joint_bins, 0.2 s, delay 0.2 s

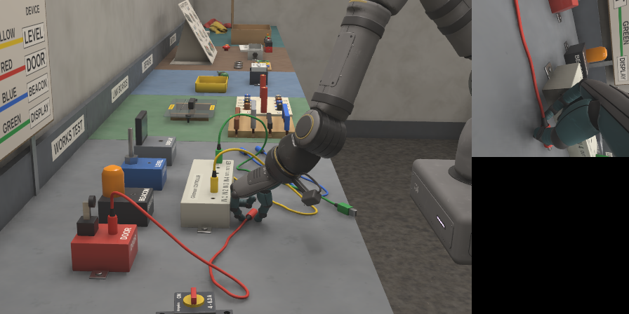R joints 4 34 22 124 72 -43 -78, 475 16 872, -1 -45 -89, 100 -3 1, 7, tips 12 26 105, 13 53 106, 5 36 62. Torso joints 588. Base. Camera 474 1023 1290, 3 -96 -29, -100 -3 1

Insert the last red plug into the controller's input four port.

128 128 128 128 128 128 128 1 127 131 128 128 124 128 128 128 128 128 128 128 128
